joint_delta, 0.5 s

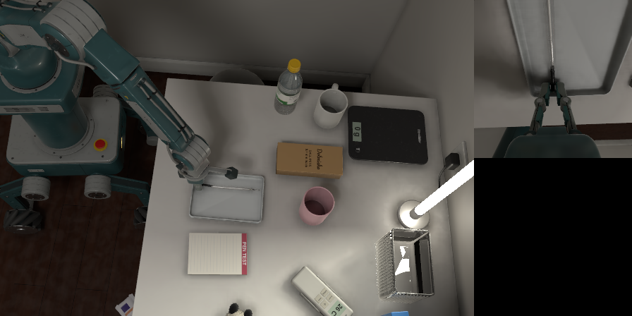R joints 36 48 92 2 37 -31, 478 -329 21, 5 -1 -100, -11 -99 0, 9. Base. Camera 526 -779 1239, 4 39 -92, 100 -4 3

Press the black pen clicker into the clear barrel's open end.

R505496519560436445491 B500500500
